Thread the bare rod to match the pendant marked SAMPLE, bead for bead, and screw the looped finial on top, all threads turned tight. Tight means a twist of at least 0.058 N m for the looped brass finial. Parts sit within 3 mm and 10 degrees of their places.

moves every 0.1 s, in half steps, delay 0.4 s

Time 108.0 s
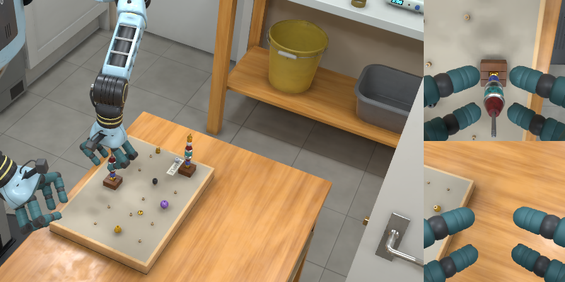C542 R444740456570571494491500400028t519478609i519522609m481522609r481478609e329698453 L458773525495599491409500542022t519519609i519481609m481481609r481520609e464694603

L501398504496492501500
L506378505491484505500
L516370510487476506500e501442544
L526368515483470507500
L538374521481466506500
L551384528478462505500
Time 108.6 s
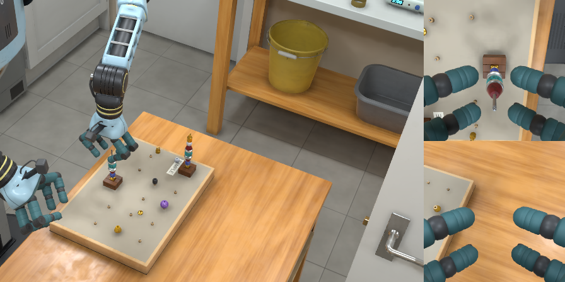C542 R444740455570571494491500400028t519478609i519522609m481522609r481478609e329698453 L458760525495599489408500540023t519519609i519481609m481481609r481520609e465687607

L566402538477460505500
L580424546476460503500
L590454551477462501500
L593482555477462499500
L590514553477462499500
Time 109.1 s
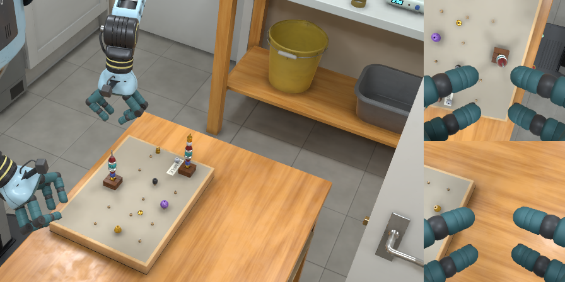C542 R444740456570571494491500400028t519478609i519522609m481522609r481478609e329698453 L466733528496596474401500516023t519519609i519481609m481481609r481520609e465678621

L585540551476460497500
L575562545477460495500e496532560
L563578541477460493500e494532554
L553590534479462492500
L545600530478462490500
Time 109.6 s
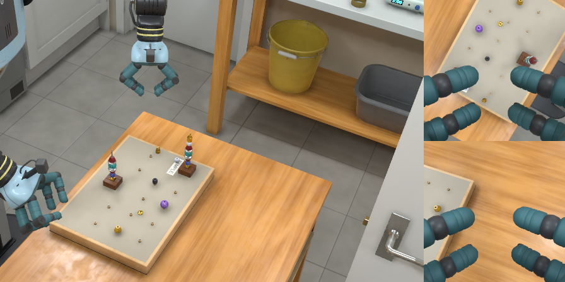C542 R444740456570571494491500400028t519478609i519522609m481522609r481478609e329698453 L486727538505590457401500487023t519519609i519481609m481481609r481520609e465681638

L537610524480462490500
L528618523479462488500
L518624517479464488500
L511624513482468489500
L504622507486476490500
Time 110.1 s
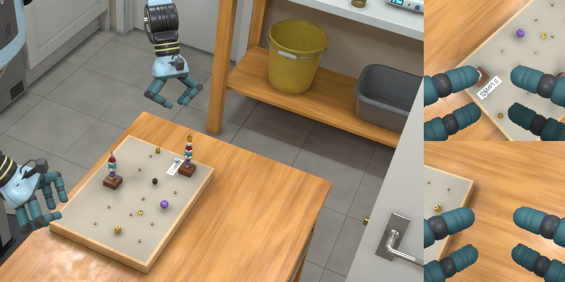C542 R444740456570571494491500400028t519478609i519522609m481522609r481478609e329698453 L500745546525581447409500458023t519519609i519481609m481481609r481520609e464689648

L501616504491484492500
L499598503
L496576501
L496544501
L496520501
